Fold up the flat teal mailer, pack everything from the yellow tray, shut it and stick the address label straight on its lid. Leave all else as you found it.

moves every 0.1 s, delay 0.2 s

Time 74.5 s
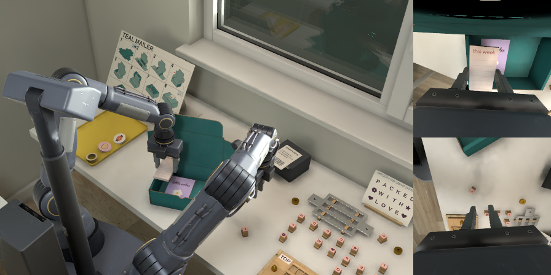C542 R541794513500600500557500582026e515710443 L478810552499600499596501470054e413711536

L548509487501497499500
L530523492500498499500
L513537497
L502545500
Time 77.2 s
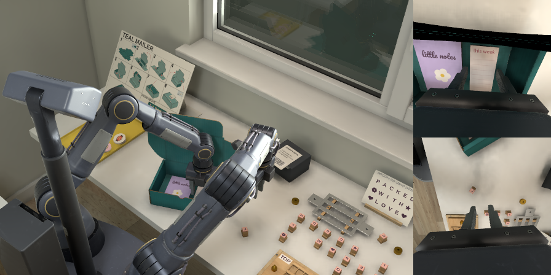C542 R541794513500600500557500582026e515710443 L499832547500600500597500475062e437725537

L492450500500499500500
L480464501500498500500e473482499
L463480504500497500500
L447490506500495500500
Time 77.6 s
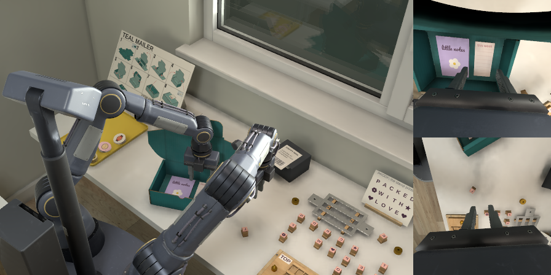C542 R541794513500600500557500582026e515710443 L495813547500600500597500476062e428717535

L438496507500494500500
L434498507500494500500
L432498507500494501500
L432498507500493501500
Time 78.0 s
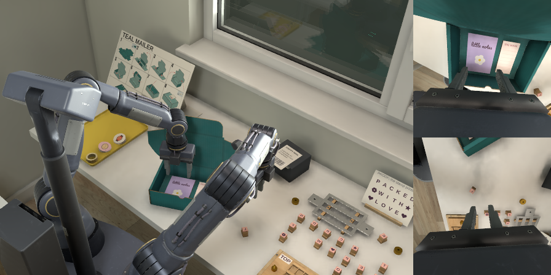C542 R541794513500600500557500582026e515710443 L467811550501600500599499485062e408708533

L434498508500493501500
L435498510500493500500
L439500520500491500500
L448504534499487501500
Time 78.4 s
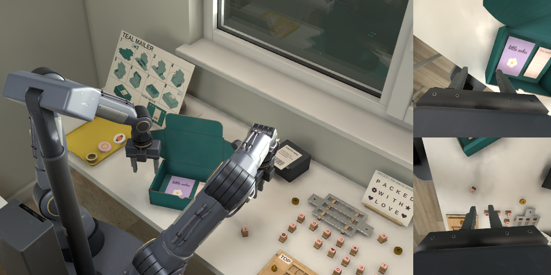C542 R541794513500600500557500582026e515710443 L439810554501600500600499495062e386703528

L463508547499484501500
L476510555500483501500
L484512559501483501500
L487512563501481500500
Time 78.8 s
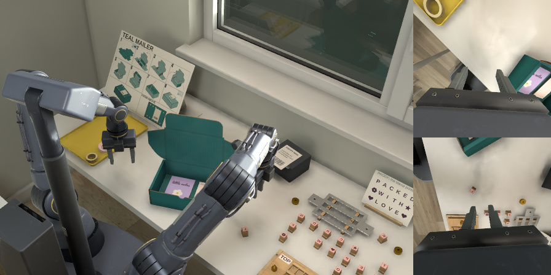C542 R541794513500600500557500582026e515710443 L426813571500600499599500515062e382704530

L487512563501481500500
L487512562501482500500
L488512562501482500500
L489512560500482500500
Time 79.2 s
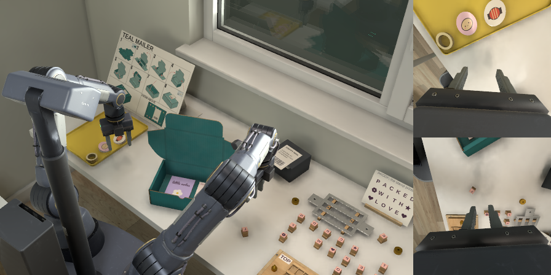C542 R541794513500600500557500582026e515710443 L420819598500600500591500541062e390711544

L491510551501485500500
L493507537501489500500
L496503520501494500500
hold
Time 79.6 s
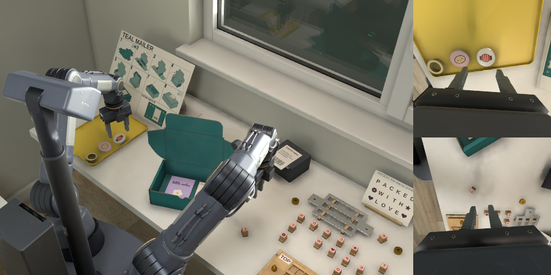C542 R541794513500600500557500582026e515710443 L415823621500600499579500561062e395722557

hold
L500499499
hold
hold
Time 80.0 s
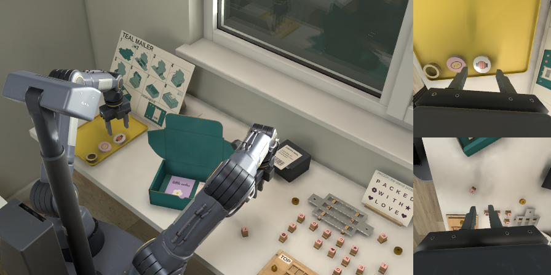C542 R541794513500600500557500582026e515710443 L415823622500600500579500562062e395723558

hold
L501499499
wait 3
L500508498500508500497
L500516498500515500500
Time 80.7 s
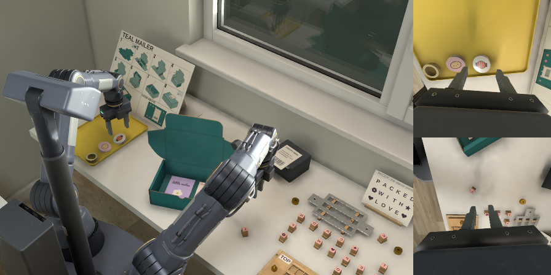C542 R541794513500600500557500582026e515710443 L416823622500600500579500562062e395723558

L500522498500513500500
L500521499500508500500
L499518499
L499513499
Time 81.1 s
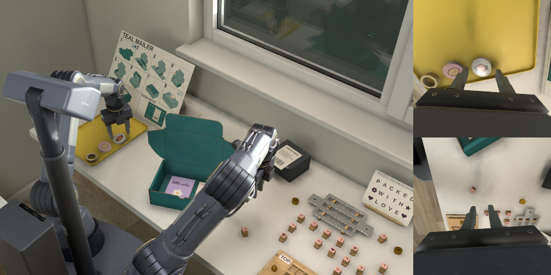C542 R541794513500600500557500582026e515710443 L416833621500600500588501547059e395727561

L500507499
hold
L500499499
L500499499500500500487
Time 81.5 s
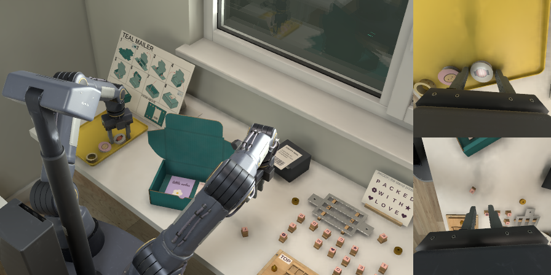C542 R541794513500600500557500582026e515710443 L416836621500600500588500547059e396729563

hold
hold
hold
hold
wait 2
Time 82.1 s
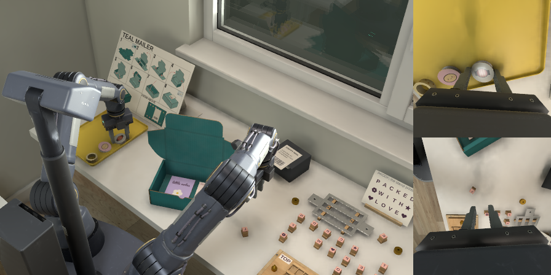C542 R541794513500600500557500582026e515710443 L416835621500600500588501547049e396729563

L499499499500500500497
hold
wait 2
L500486499
L500473497501501500500
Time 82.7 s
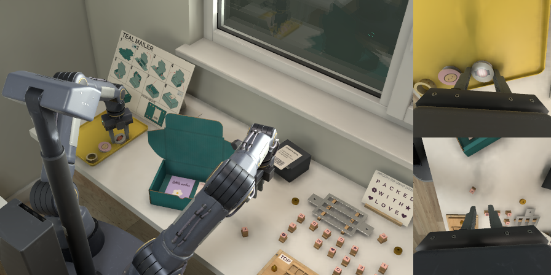C542 R541794513500600500557500582026e515710443 L415835621500600499588501547048e396728563

L502467488501503499500
L505471474500505500500
L509476458500508500500
L511481444500511500500
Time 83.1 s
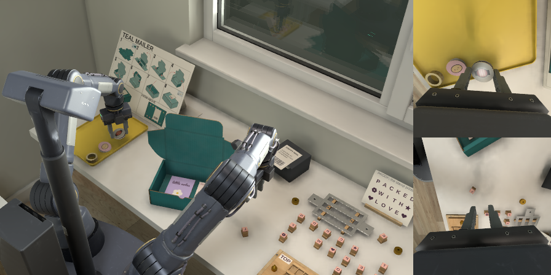C542 R541794513500600500557500582026e515710443 L417824616500600500590500543048e393720555

L511484437500513500500
L512484435499513500500
L512485436499513500500
L513485435499513500500
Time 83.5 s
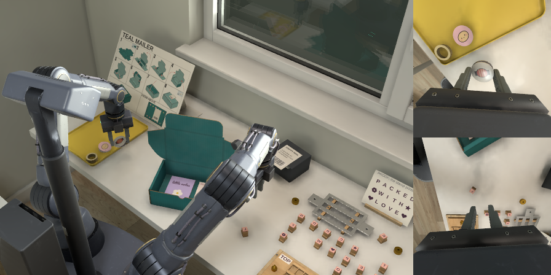C542 R541794513500600500557500582026e515710443 L422817591500600501596500527048e388709540

L516485438500512500500
L523486440500512500500
L537490451499510500500
L550494465499507500500
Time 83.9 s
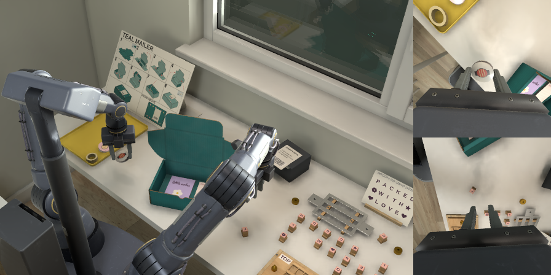C542 R541794513500600500557500582026e515710443 L431810562500600501600500507048e381703527

L561498476499505500500e538504515
L564500484500503500500e546508517
L566502488500502500500
L564502489500502500500
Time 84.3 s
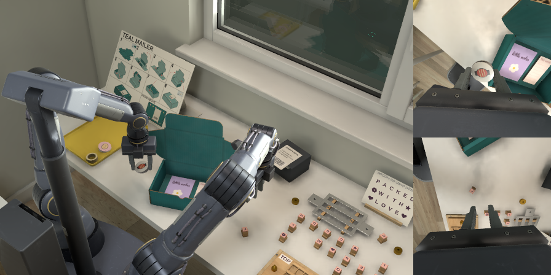C542 R541794513500600500557500582026e515710443 L453809554500600500600500500048e395704531

L566501489500502499500
L565501488500502499500
L561503489500502499500
L554506491500502499500
